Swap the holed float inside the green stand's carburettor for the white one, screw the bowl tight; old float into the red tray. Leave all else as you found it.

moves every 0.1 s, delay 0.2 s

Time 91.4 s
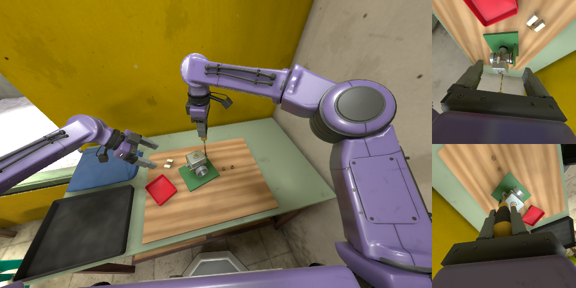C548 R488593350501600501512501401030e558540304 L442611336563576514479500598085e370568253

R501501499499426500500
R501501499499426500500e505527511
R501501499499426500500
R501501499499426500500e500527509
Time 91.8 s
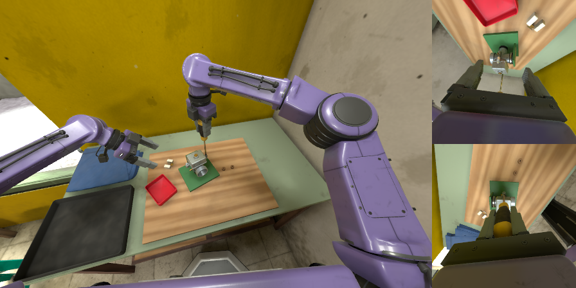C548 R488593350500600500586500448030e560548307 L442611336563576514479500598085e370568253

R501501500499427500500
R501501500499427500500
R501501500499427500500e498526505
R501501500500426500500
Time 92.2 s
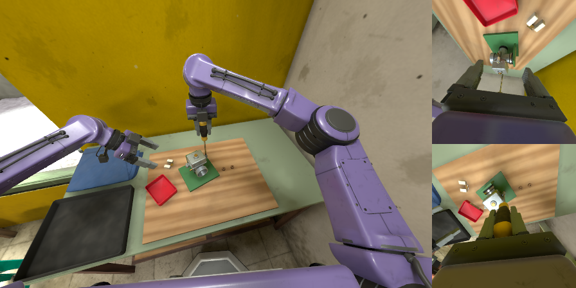C548 R489593350500600500594500534030e560556310 L442612336563576514479500598085e370568253

R501501500499426500500e494528504
R501501501499430500500
R501501501499451500500
hold
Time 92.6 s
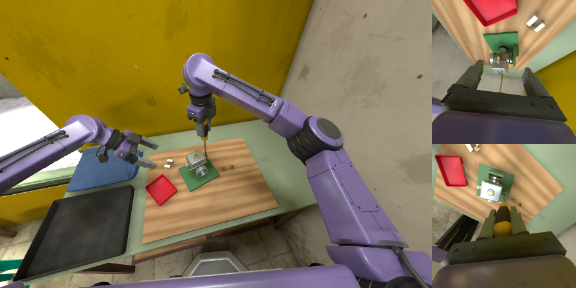C548 R489593350500600500532500595030e558565311 L442611336563576514479500598085e370568253

R500501500500493500500
hold
hold
R500499500500506500500
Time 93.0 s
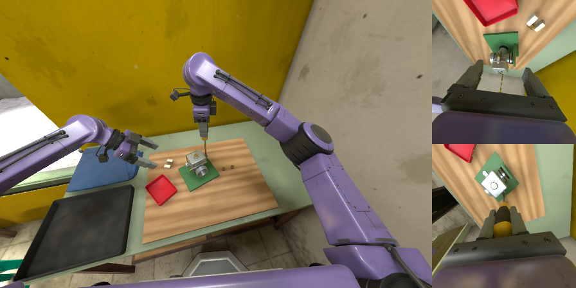C548 R489593350500600500500500600030e557567312 L442611336563576514479500598085e370568253

R500497499500515500500
R500496499500536500500e505487498
R500496499500555500500e506481497
R500497499500568500500e507478496
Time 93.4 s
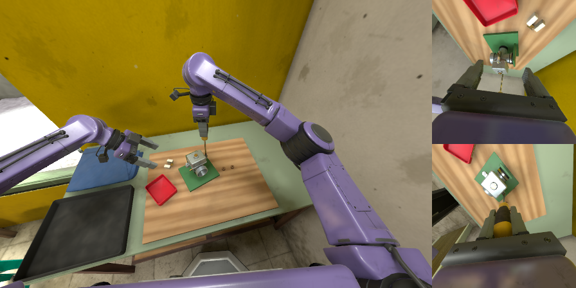C548 R489592350500600500510500600030e558565311 L442611336563576514479500598085e370568253

R500498499501572500500
R500499499500573500500e505473494
R500499499500574500500e503475494
R499499499500574500500
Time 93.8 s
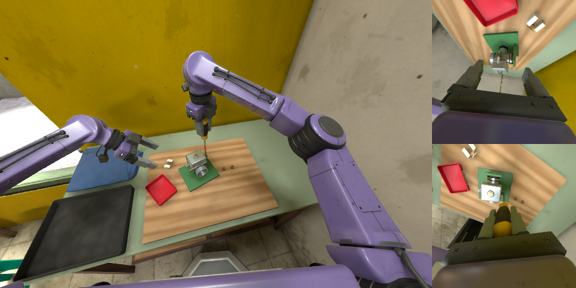C548 R489592350500600500578500562030e560556310 L442611336563576514479500598085e370568253

R499499499500574500500e500476492
R499499500500573500500
R499499500500573500500e497478491
R499499501500573499500
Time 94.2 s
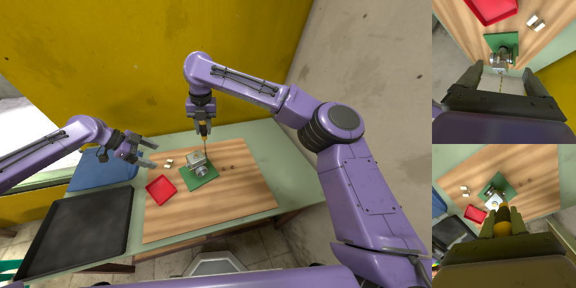C548 R488592350500600500599500488030e560550308 L442612336563576514479500598085e370568253

R499499500500574499500e494479489
R500499501500574500500
R500499501501573500500
R501500501500573500500e491480488
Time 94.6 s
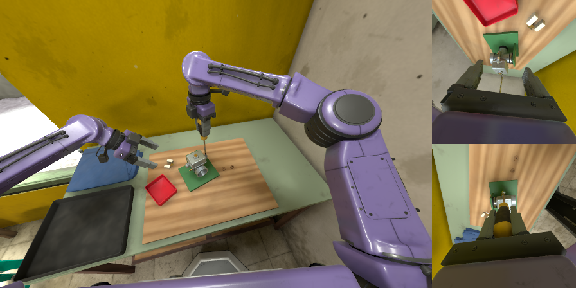C548 R488592350500600500543499410030e558540303 L442612336563576514479500598085e370568253

R500500501500573500500
R500499501500574500500e489483488
R500499501500574500500
R501499500500573500500
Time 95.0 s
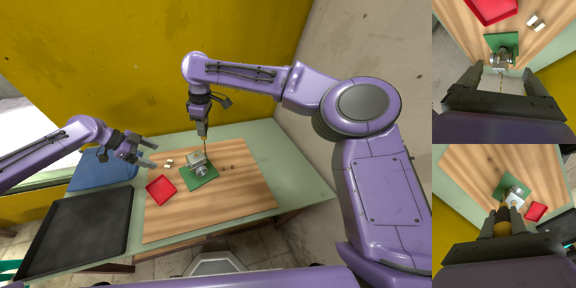C548 R488592350500600500456500410030e554533299 L442611336563576514479500598085e370568253

R501500500500573500500e486485485
R501499500500573500500
R501499500500574500500
R501499500500573499500e483488484
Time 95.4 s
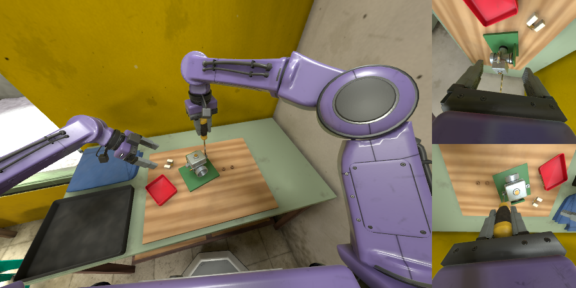C548 R488592350500600500402500478030e549527294 L442612336563576514479500598085e370568253

R502500499500573499500
R502500499500573500500
R501500499501574500500
R501499499501574500500e481494485
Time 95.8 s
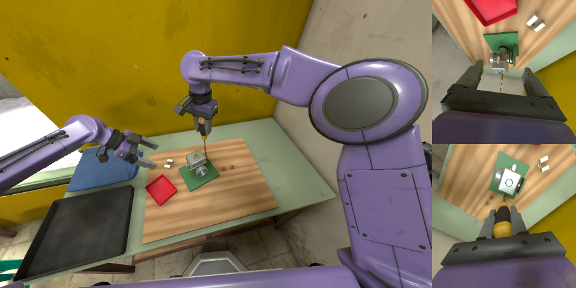C548 R489592350500600499422501563030e543523288 L442612336563576514479500598085e370568253

R500500499500569499500
R501502500500548500500
R500504500
R501504500500501500500
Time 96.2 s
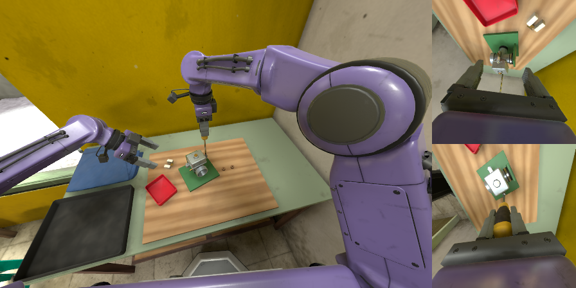C548 R489592350500600500498500600030e537521283 L442611336563576514479500598085e370568253

R500503500500487500500
R500501500500466500500
R500501500500446500500
R500501501500432500500e520505516
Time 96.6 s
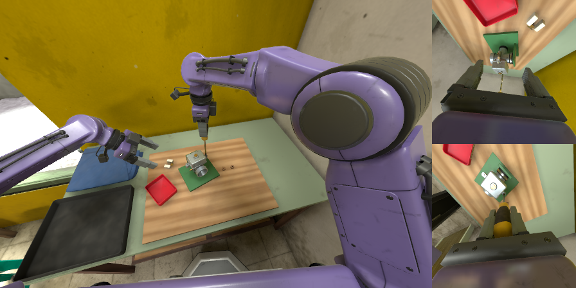C548 R489593350500600500504500600030e537521283 L442611336563576514479500598085e370568253

R500501501499427500500
R500501501499426500500
R500501501499426500500
R499501500499426500500e520513518
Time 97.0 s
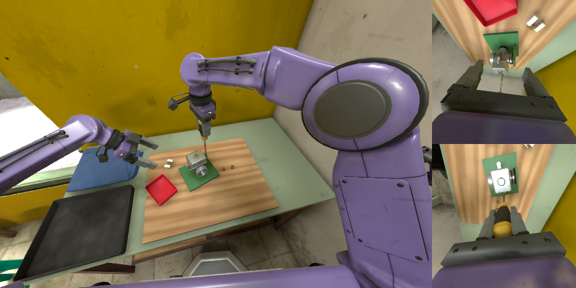C548 R489593350501600501437500578030e542523288 L442611336563576514479500598085e370568253

R499501500499426500500
R499501500499426501500
R500501500498427501500
R500501499499427501500e516518517
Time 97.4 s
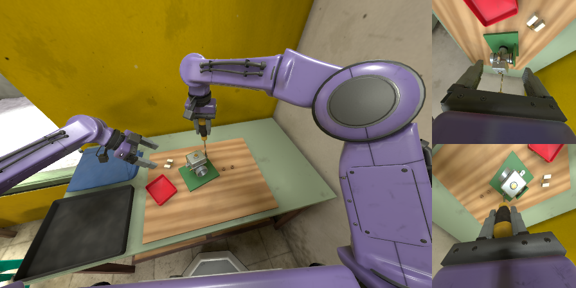C548 R488593350501600501401501487030e550528294 L442611336563576514479500598085e370568253

R499501499499427500500
R499501499499426500500
R500501499499426500500e512522515
R500501498499426501500
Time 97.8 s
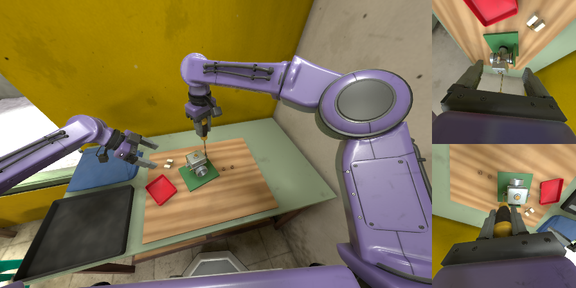C548 R488593350501600501448501415030e555533299 L442611336563576514479500598085e370568253

R501501498499426501500
R501501499499427500500e509523513
R501501499499427500500
R501501499499427500500
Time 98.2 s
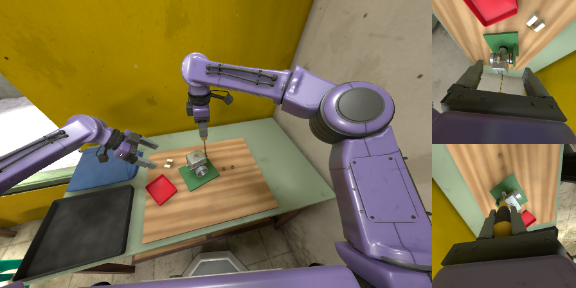C548 R488592350500600501535500406030e558540304 L442611336563576514479500598085e370568253

R501501499499426500500e504525511
R501501499499426500500
R501501500499426500500
R501501500499426500500e499526508
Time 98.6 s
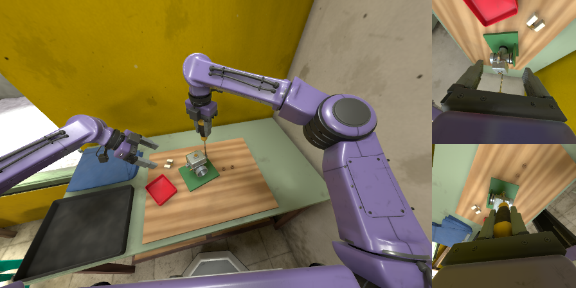C548 R488593350500600501595500468030e560549308 L442611336563576514479500598085e370568253

R501501500499426500500
R501501500500427500500e497528507
R501501501500427500500
R500501501500427500500
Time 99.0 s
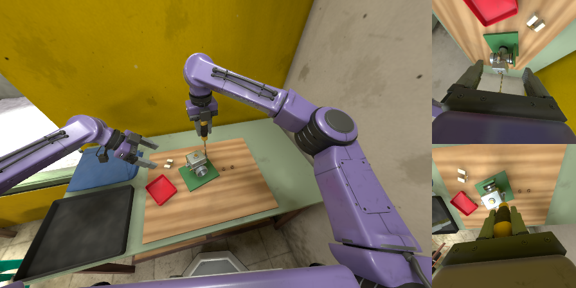C548 R489593350500600500584500555030e560558310 L442611336563576514479500598085e370568253

R500501501500430500500e492523504
R500501501500451500500
R500501500500475500500
hold
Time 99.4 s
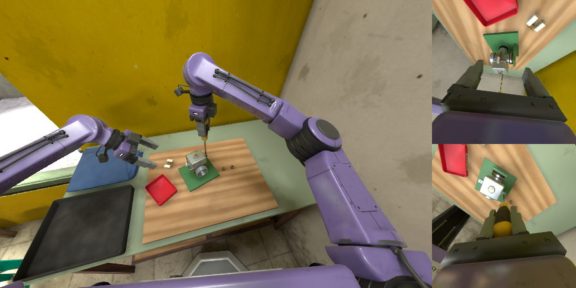C548 R489593350500600500512500599030e558566312 L442611336563576514479500598085e370568253

hold
hold
R500496500 L504501500499498503460
R500490500 L509502501497496507460
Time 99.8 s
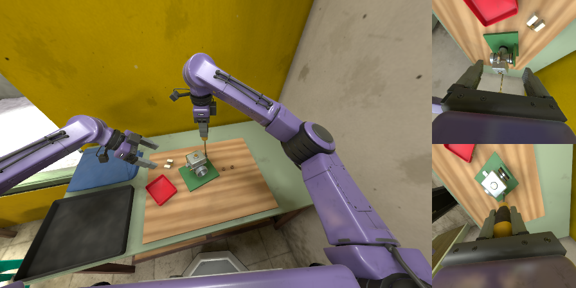C548 R489593350500600500500500600030e558566312 L442612336563576514479500598085e370568253

R500476500 L517504501495494512460
R504465500500502500500 L522505501494493515473
R518466500500507500500 L525505501493491517500
R535475501500513500500e527482497 L525505501493491518500
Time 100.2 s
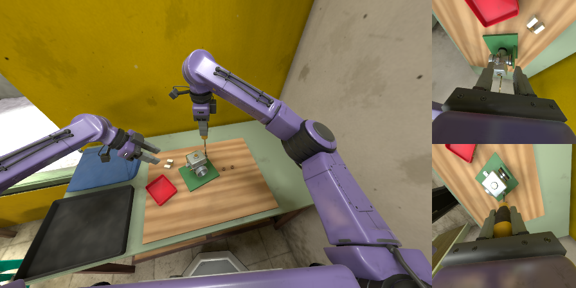C548 R489588350500600500500500600030e557561311 L445613336555582513474502596023e372564258

R552488503500518500500e547487495 L526504501493491519500
R561495504500521500500e554488492 L526505501493491519500
R564498504499523500500e556489488 L526504501493490519500
R564499503499524500500e553494486 L525504501493490518500
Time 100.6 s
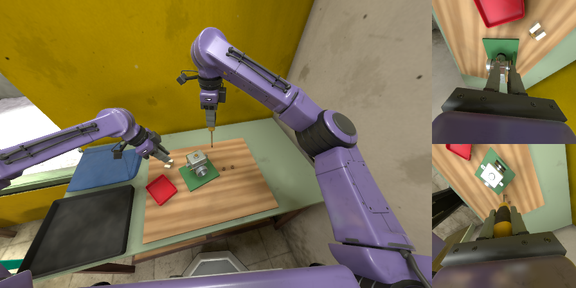C548 R499580351500600500513500599030e565556310 L453614336537592511464503593020e378558267

R564500503499524500500 L524504500493491518500
R564500503500524499500 L523505500493491518500
R564500503500523499500 L519512500494493514500
R564500503500523500500 L514518500496495510500
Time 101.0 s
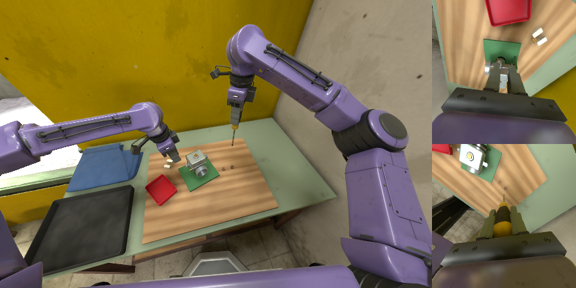C548 R524580352500600500543500590030e589553304 L463616337512599505452502588020e395546282

R563499503500523500500e538502478 L506517500
R562499503500524500500e534503478 L502510499
R563499503499523499500e530503478
R564500503499523499500e528503477 L500500499500500500500
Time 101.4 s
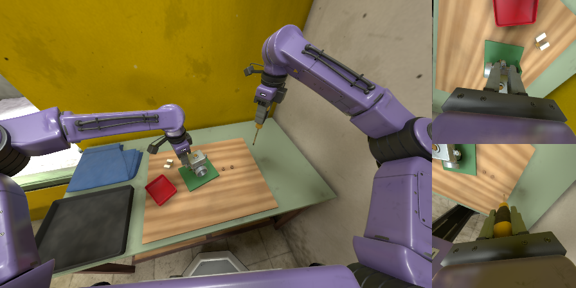C548 R543580353499600500564500577030e599553298 L467621337500600500447500585020e403545287

R564499503500523499500e525503478
R561500503500523500500
R551500503500519500500 L500500500
R538499502500515500500
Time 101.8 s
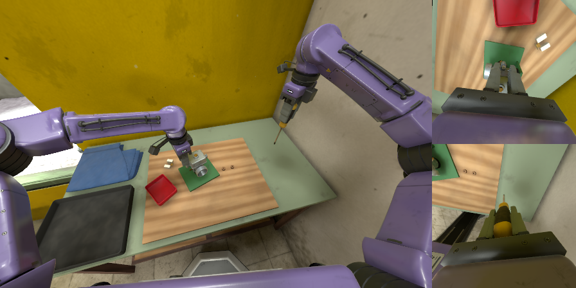C548 R568580355500600500585500553030e612555288 L467621337500600500447500585020e403545287

R522499501
R510499501500504499500
hold
hold
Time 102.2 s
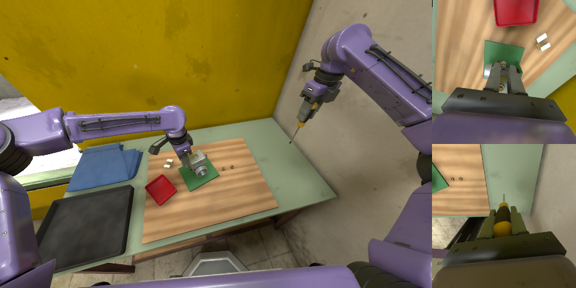C548 R581580355500600500593501538030e615555285 L467621337500600500447500585020e403545287

hold
hold
L500503500
L500506500
L500511500
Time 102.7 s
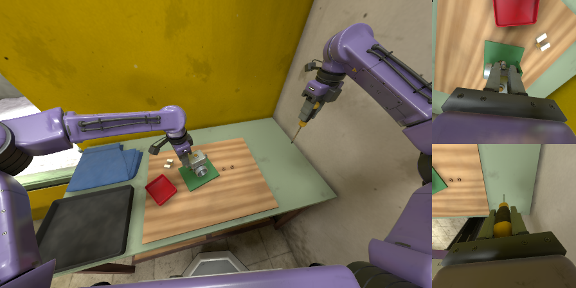C548 R582580356500600500593500537030e615555285 L467621337500600500447500585020e403545287

L500514500e498509504
L500514500
L499511500
hold
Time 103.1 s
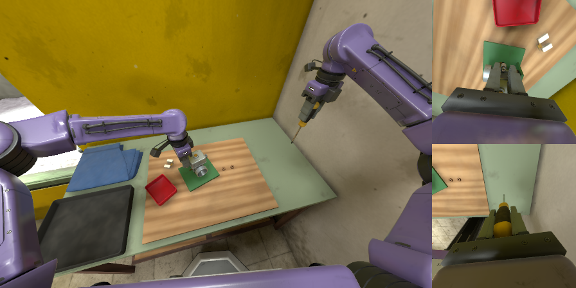C548 R582580356500600500593500537030e615555285 L467626337500600500447500585020e403548288

hold
hold
L500500500500500500480
hold
hold
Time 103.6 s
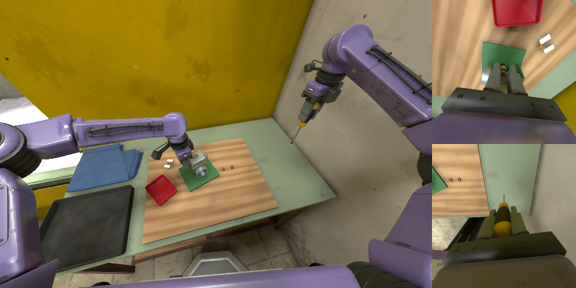C548 R582580356500600500593500537030e615555285 L467628337500600500447500585020e403548289

L500500500
hold
L500499500
L500498500
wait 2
L500499500
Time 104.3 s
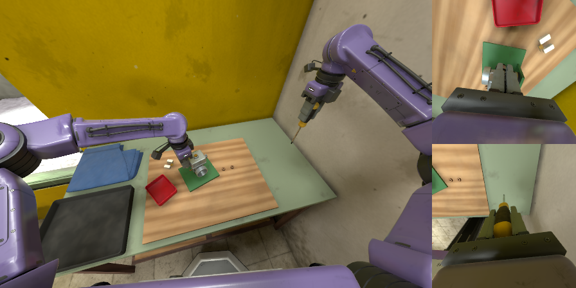C548 R582580356500600500593500537030e615555285 L467628337500600500447500585008e403548289

hold
L500499500
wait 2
L500488500
L500476500
L503462501500504500500
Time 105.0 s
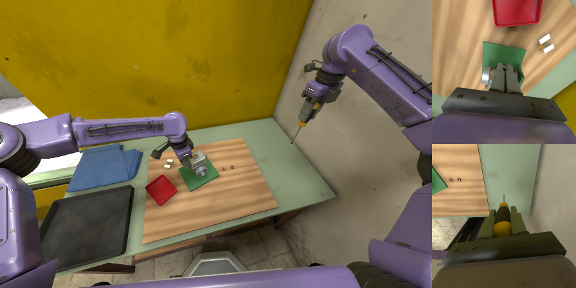C548 R582580356500600500593500537030e615555285 L467627337500600500447500585008e403548288

R501499499 L508460502500510500500e504488496
L518469505500522500500e511497504
L526484508500533500500e518506513
L532496511500540500500e523512518
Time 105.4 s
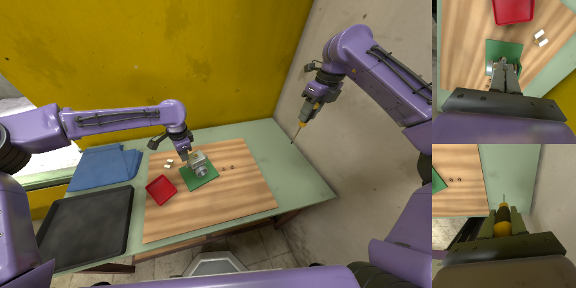C548 R582580356500600500593500537030e615555285 L470613338500600500456500590008e405543287

L534500512500543500500e525515519
L535500512500543500500e526517518
L534500511500543500500e527517517
L534499511501543499500e528517516
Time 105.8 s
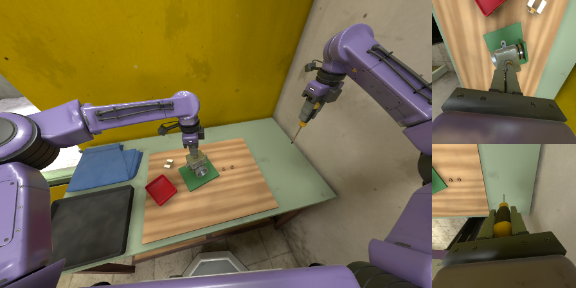C548 R582580355500600500593500537030e615555285 L481612342500600500506500600008e413548294

L534500511501544499500e529516514
L535500512501544499500e531518513
L534501512501543500500e533519512
L531505510500543500500
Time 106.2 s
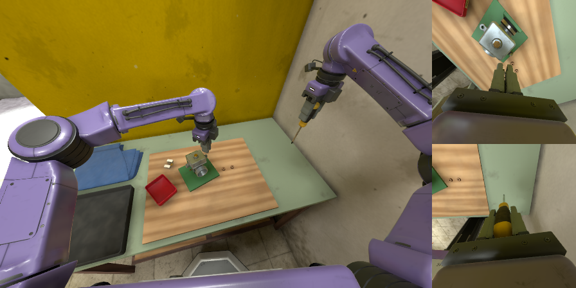C548 R582580356500600500593500537030e615555285 L493612346500600500556500583008e424554299

L526511509501543500500
L519520506501544500500
L513528504501544499500e511530506
L509533503500544500500e508532504
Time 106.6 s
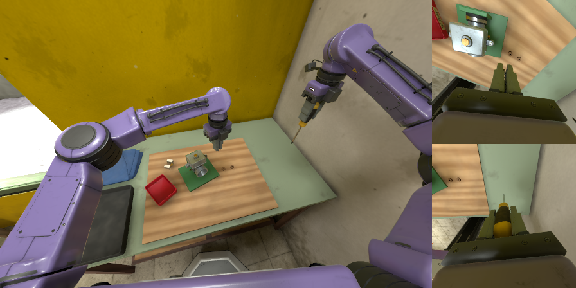C548 R582580356500600500593500537030e615555285 L503616349500600500590500544008e434561302

L508535503500543500500e508532503
L508535503500543500500e508530502
L508535502500543500500e508529500
L508536503500543500500e510529499
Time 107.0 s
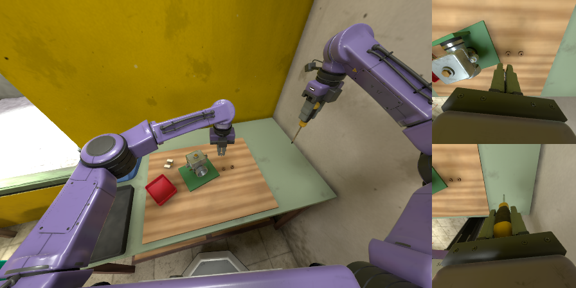C548 R582580356500600500593500537030e615555285 L507627350500600500600500492008e437572303

L507536503501540500500e509528498
L505538502501529499500e507526498
L503536501501516499500e504524497
L501526500e502515498
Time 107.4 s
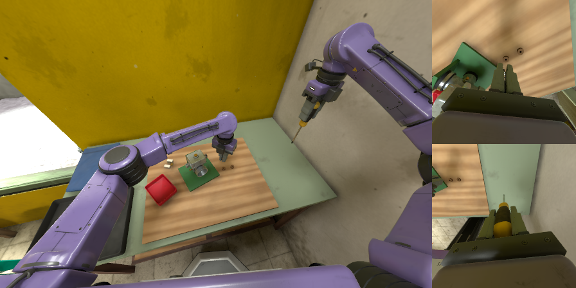C548 R582580356500600500593500537030e615555285 L509640351500600500585500447008e441582303

L500513499500502500500
hold
L500500500
hold
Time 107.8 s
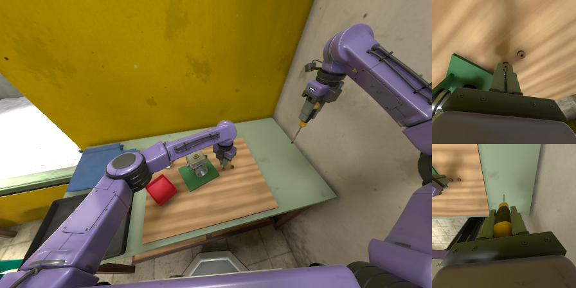C548 R582580356500600500593500537030e615555285 L509647351500600500581500442008e441586302

L500500500
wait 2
L500500500
L501501499
L502503499
L503504499
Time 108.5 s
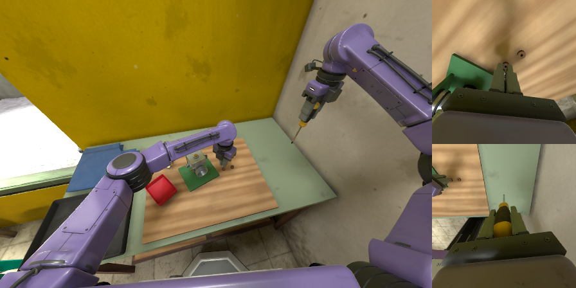C548 R582580356500600500593500537030e615555285 L509647351500600500582500442008e441586302

L503505499
L502505499
L501505499
L500505499
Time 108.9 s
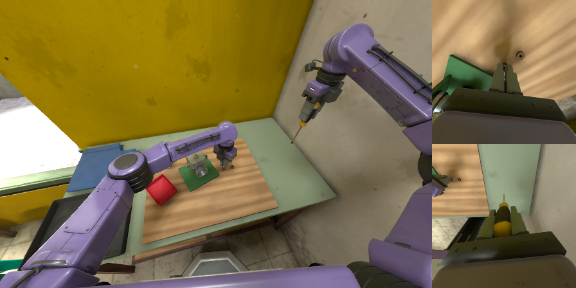C548 R582580356500600500593500537030e615555285 L510649351500600500582500442008e442586302

L500506500
L500506500
L500506500
L500505500
